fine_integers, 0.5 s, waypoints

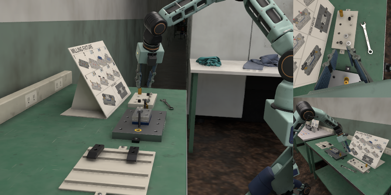R 571 -195 119, 18 -46 -87, -93 -37 0, 34. Base. Camera 413 1092 387, 11 -96 -25, -99 -12 3
57134,-19468,11944,23044,-15664,6073,3389,0,0,0

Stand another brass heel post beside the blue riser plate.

60977,-38735,10819,27554,-8599,7446,3391,7,-17,1
